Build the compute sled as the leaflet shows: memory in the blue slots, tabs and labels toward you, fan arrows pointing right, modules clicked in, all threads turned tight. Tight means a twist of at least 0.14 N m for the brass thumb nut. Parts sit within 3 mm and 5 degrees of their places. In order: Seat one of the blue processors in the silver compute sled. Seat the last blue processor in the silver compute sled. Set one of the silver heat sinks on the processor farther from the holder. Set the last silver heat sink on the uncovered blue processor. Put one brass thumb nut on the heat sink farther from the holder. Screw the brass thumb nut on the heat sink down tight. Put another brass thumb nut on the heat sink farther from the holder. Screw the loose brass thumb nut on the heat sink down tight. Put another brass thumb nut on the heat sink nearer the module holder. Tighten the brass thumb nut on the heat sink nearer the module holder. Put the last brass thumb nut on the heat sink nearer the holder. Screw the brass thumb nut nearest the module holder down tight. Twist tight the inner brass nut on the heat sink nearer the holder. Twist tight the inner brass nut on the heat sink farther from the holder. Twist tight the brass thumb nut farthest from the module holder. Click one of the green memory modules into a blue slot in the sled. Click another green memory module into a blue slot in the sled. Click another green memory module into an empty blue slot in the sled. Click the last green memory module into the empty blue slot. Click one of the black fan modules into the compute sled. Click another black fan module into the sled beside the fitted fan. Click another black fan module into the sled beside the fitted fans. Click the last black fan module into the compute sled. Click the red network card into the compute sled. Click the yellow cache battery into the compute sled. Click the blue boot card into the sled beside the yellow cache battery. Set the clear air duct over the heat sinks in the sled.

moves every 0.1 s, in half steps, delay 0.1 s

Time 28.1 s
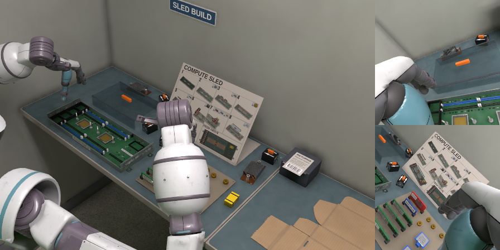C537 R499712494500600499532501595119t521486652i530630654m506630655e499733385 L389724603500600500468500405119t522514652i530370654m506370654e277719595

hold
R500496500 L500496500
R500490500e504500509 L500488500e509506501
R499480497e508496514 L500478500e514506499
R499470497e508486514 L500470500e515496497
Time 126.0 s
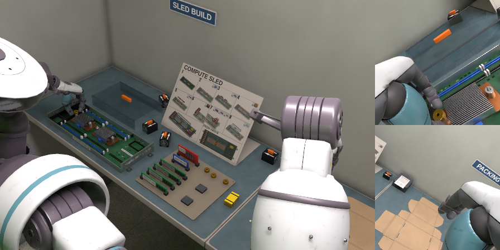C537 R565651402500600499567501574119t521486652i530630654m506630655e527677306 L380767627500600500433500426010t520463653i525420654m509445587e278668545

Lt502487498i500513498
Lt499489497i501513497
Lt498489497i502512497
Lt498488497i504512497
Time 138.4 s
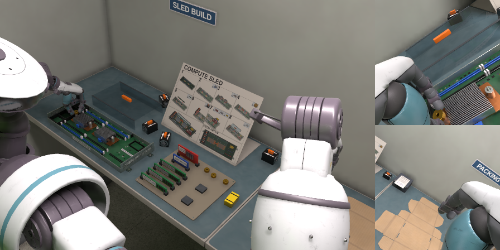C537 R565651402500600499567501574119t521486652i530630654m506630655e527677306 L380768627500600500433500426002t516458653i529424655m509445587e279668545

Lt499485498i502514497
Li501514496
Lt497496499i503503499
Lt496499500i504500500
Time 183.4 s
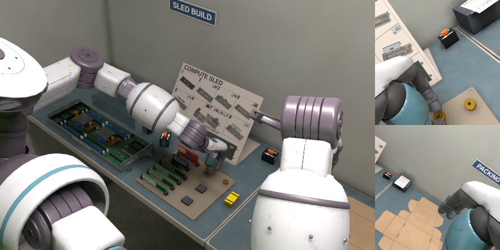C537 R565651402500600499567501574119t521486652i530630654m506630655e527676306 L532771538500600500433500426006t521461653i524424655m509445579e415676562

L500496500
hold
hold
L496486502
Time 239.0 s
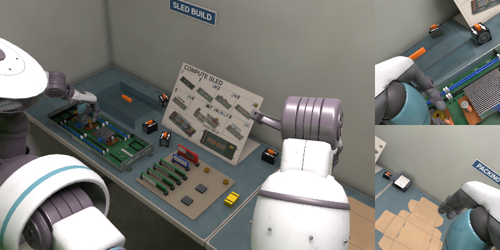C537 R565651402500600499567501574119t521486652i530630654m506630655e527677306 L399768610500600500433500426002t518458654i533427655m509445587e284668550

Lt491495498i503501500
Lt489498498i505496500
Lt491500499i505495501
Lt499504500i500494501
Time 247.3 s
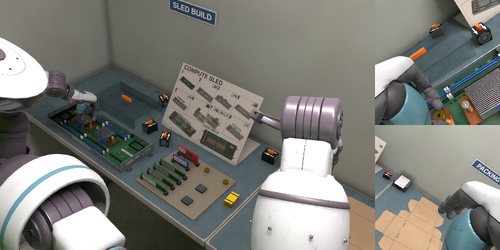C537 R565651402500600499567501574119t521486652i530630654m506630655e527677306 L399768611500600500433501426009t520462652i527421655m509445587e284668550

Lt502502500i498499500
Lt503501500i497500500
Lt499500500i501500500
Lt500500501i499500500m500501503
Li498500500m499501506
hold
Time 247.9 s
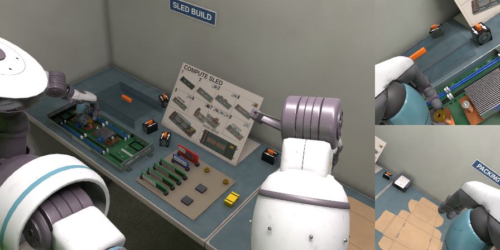C537 R565651402500600499567501574119t521486652i530630654m506630655e527677306 L399768611500600500433501426012t520465653i525419655m509445589e284668550

L500496500
L500488500
L500474500
L500462500
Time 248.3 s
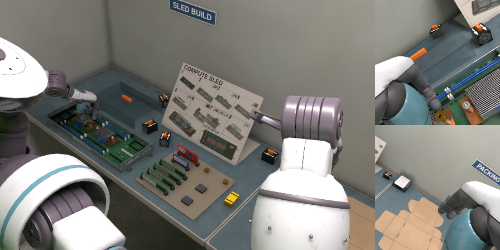C537 R565651402500600499567501574119t521486652i530630654m506630655e527677306 L399766611501600500433501426012t521465653i523419655m508446593e283667549

L500460500
L501470498
L500482500
hold
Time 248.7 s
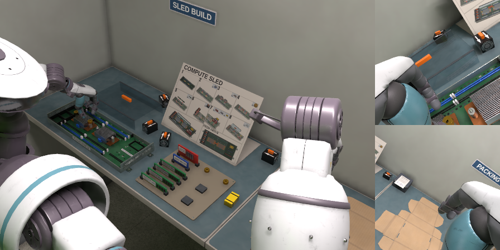C537 R565651402500600499567501574119t521486652i530630654m506630655e527677306 L399759611500600500433501426012t521465653i523419655m508446593e281667548

hold
hold
L514500496t501503500i500497500
L530500492t501505500i500496500
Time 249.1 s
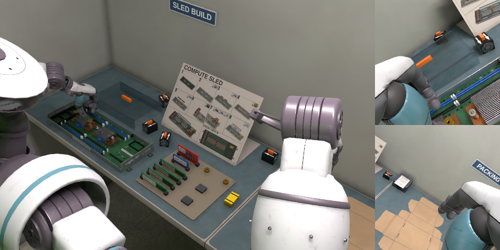C537 R565651402500600499567501574119t521486652i530630654m506630655e527677306 L399758611500600500433501426012t521465653i523419655m508446593e281667548

L552500486e536486530
L570502483t500502500i499498500
L588500479
L596502474
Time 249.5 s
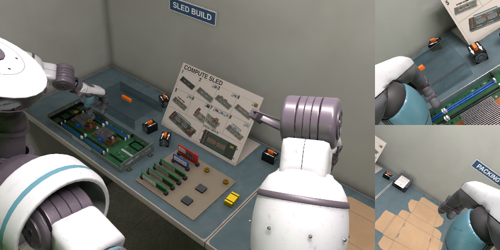C537 R565651402500600499567501574119t521486652i530630654m506630655e527677306 L412758608500600500433501426018t521469653i523415655m508446593e289665554

L598500474
L598500474
L597502473e589490542
L597500473
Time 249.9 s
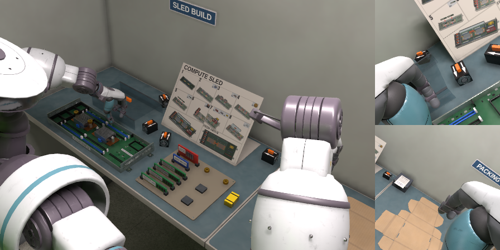C537 R565651402500600499567501574119t521486652i530630654m506630655e527676306 L436758601500600500433500426018t521469653i522415655m508446593e311663566

L597500468
L594504465e593500531
L593500464502500501500e593496526
L594498462e594500522
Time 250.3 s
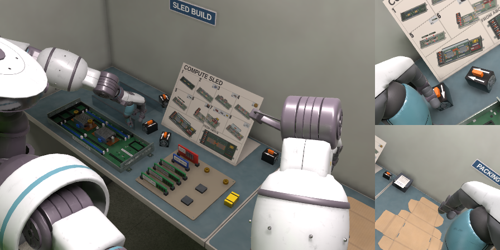C537 R565651402500600499567501574119t521486652i530630654m506630655e527677306 L454759595500600500433500426018t521469653i522415655m508446593e326662572

L592500456500500500500e594502517
L590504453e591504514
L587500449e589504510
L584502447e589506505
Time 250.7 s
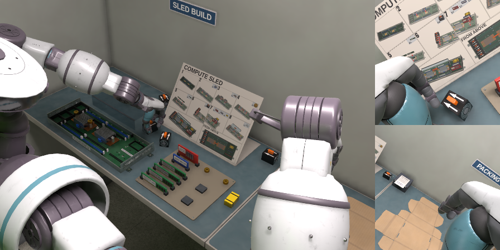C537 R565651402500600499567501574119t521486652i530630654m506630655e527676306 L474759586500600500433500426018t521469653i522415655m508446593e346662576

L583502444e590506501
L584498442e590504497
L582500439e591506495
L580504438e590510492
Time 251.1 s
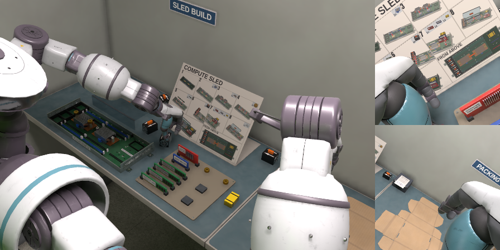C537 R565651402500600499567501574119t521486652i530630654m506630655e527676306 L492759573500600500433500426018t521469653i522415655m508446593e366663576

L578504437e589510487
L578504437e589510482
L577512438500500500500e589514478
L573526438e587524477
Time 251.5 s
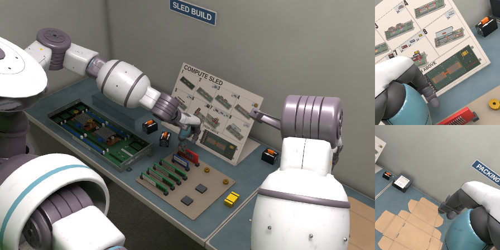C537 R565651402500600499567501574119t521486652i530630654m506630655e527676306 L510760560499600500433500426018t521469653i522415655m508446593e385665574

L564532449e574526476
L548544461e559532478
L529540478e537528484
L510534490
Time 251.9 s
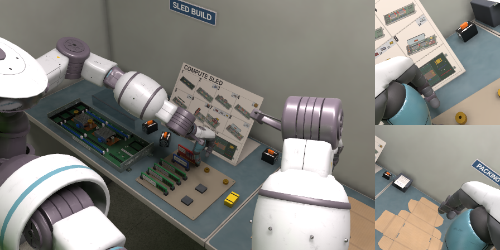C537 R565651402500600499567501574119t521486652i530630654m506630655e527676306 L522768549499600500433499426018t521469653i522415655m508446593e402671568

L501516498
hold
hold
hold
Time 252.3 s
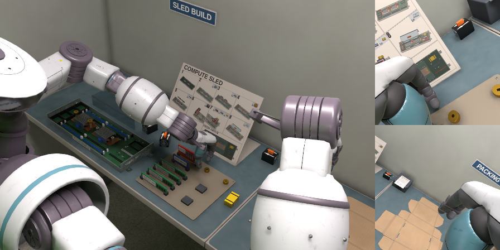C537 R565651402500600499567501574119t521486652i530630654m506630655e527677306 L523771549499600500433500426018t521469653i522415655m508446593e404674567

L509508492
L517514487
L516520484499500502500
L513520489
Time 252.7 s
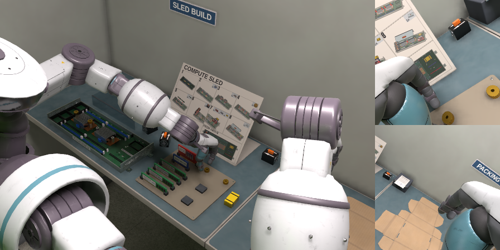C537 R565651402500600499567501574119t521486652i530630654m506630655e527677306 L525774546499600500433499426018t521469653i522415655m508446593e407676566

L506518494
L501516498
L499510502e501500498
L500506500
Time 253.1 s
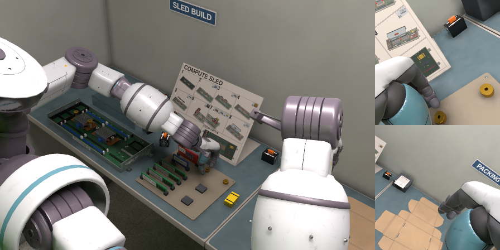C537 R565651402500600499567501574119t521486652i530630654m506630655e527677306 L526777546499600500433499426018t521469653i523415655m508446593e409678565

L500504500
hold
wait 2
Lt500495500i501504500
L500502500t500494500i501505500
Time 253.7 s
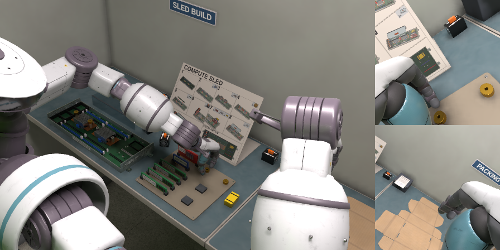C537 R565651402500600499567501574119t521486652i530630654m506630655e527677306 L526777546499600500433499426018t521469653i522415655m508446593e409678565

Lt500494500i501506500
Lt500495500i501506500
Lt500495500i501506500
L498502499t500495500i501506500
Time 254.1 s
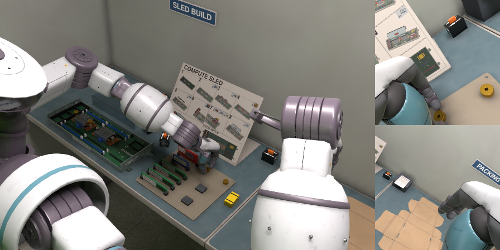C537 R565651402500600499567501574119t521486652i530630654m506630655e527677306 L526777546499600500433499426010t522463654i523420655m508446593e409678565

Lt500499499i500502499
Lt500496498i500505498m500500499
Lt501493497i501508497m501501496
Lt500490497i501510497
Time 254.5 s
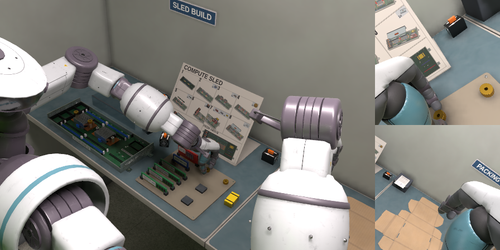C537 R565651402500600499567501574119t521486652i530630654m506630655e527677306 L526777546499600500433499426006t522461653i524422655m508446593e409678565

Lm500500496
L500500500498500499500t500494499i501506499m500500496
Lt501497500i501504500m500500496
Lm500500496
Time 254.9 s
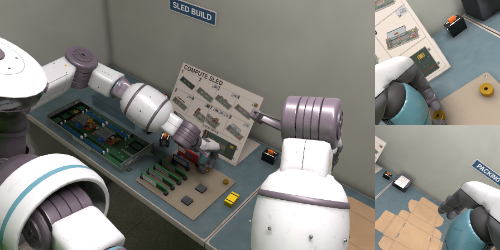C537 R565651402500600499567501574119t521486652i530630654m506630655e527676306 L526777546499600499433499426005t521460653i524423655m509446588e409678565

Lt501496499
L500500500m500499498
L500494500
L500486500
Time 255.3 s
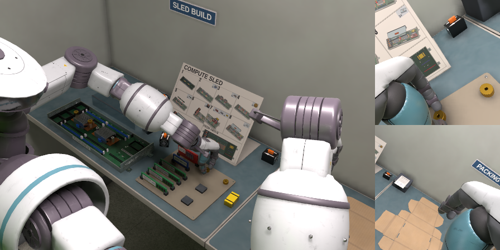C537 R565651402500600499567501574119t521486652i530630654m506630655e527676306 L526777546499600499433499426006t522461653i524423655m509446584e408678565

L502474501
L500468500
L500472500e501478503
L500482500
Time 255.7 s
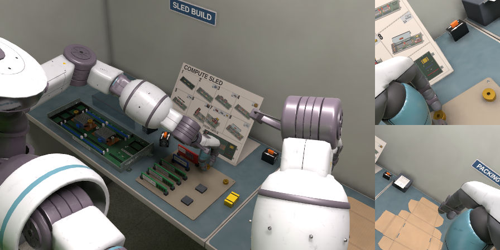C537 R565651402500600499567501574119t521486652i530630654m506630655e527677306 L526771546499600499433499426007t522461653i524423655m509445583e408674566

hold
L500498500
L500500500
hold
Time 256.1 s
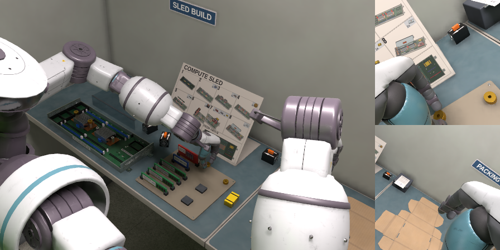C537 R565651402500600499567501574119t521486652i530630654m506630655e527677306 L526770546499600499433499426007t522461653i524423655m509445583e408673566

L500496500
L500486500
L496472502
L480456511
L456450521e454464520
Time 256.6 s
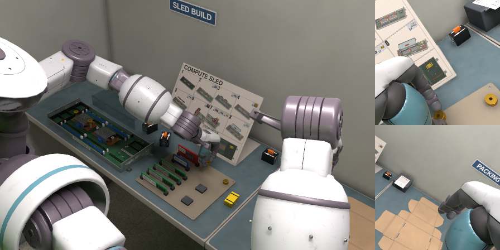C537 R565651402500600499567501574119t521486652i530630654m506630655e527677306 L526765546499600499433499426007t522461653i524423655m509445583e405670567

L432462534t501495499i500504498e429466526
L413480542t501496499e411478530
L404494546t501495499i500505498e402488529
L403496548i500504499e398490524
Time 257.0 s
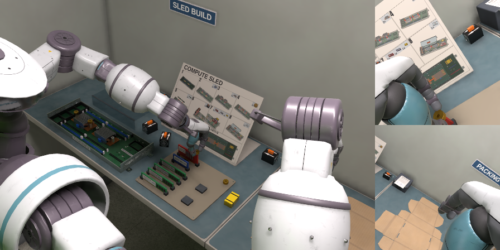C537 R565651402499600499567501574119t521486652i530630654m506630655e527677306 L513759552500600499433499426007t522461653i524423655m509445583e392666572

L405496549t500494499i501505499m500500499e398492517
L406496547i501506499m500500498e398492513
L405498544t500496499i501504499e398492508
L404500546m500500501e396494504
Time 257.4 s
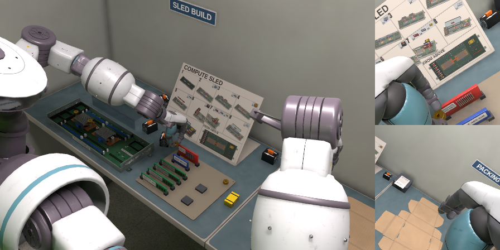C537 R565651402500600499567501574119t521486652i530630654m506630655e527677306 L492757563500600499433499426006t522460653i524423655m509445583e369664576

L406496547i500505499m500500501e394492499
L403500548i500504499e396496493
L406496547502500501500m500500501e396496488
L406496547e396496484
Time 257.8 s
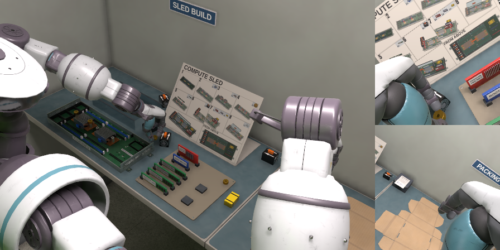C537 R565651402499600499567501574119t521486652i530630654m506630655e527677306 L471757573500600499433499426006t522461653i523422655m509445583e346663576

L404500546e395498478
L404498546e398498473
L406496547e401498468
L404498546e403502465
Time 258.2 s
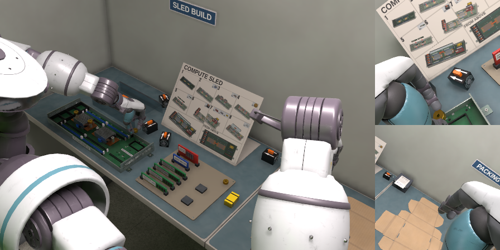C537 R565651402500600499567501574119t521486652i530630654m506630655e527677306 L450756583500600500433500426006t522461653i523422655m509445584e323662571

L406496547t500495499i501506499m500500499e403504460
L406500547t500496499i501505499e411508458
L406498547t500495499i501506499e411506453
L407504545t500496499i501505499e419508453
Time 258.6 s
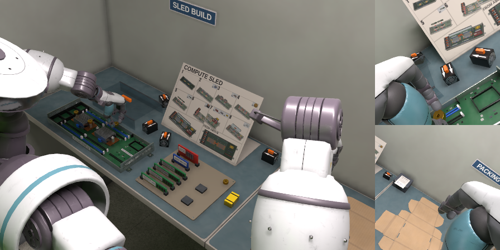C537 R565651402500600499567501574119t521486652i530630654m506630655e527677306 L429756593500600500433500426006t522461653i524423655m509445583e303663562

L416516541t500495499e438512459
L432526534t500494498i501506498m500500499e455510469
L458536520500500500500t500493498i501507498m500499498e477506484
L486534508t501492498i501508498m500499497
